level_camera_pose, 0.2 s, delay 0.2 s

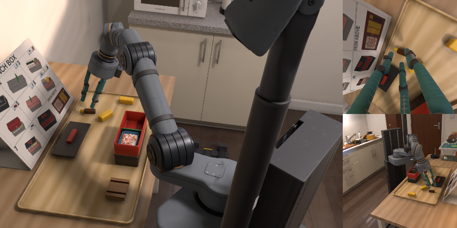R -260 784 1118, -34 94 -2, 43 17 89, 40. Base. Camera 1672, 4 59 80, 100 -7 0
R435696530466594498543517589040 B500500500

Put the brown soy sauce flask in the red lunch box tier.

R432703530466594498542517589040
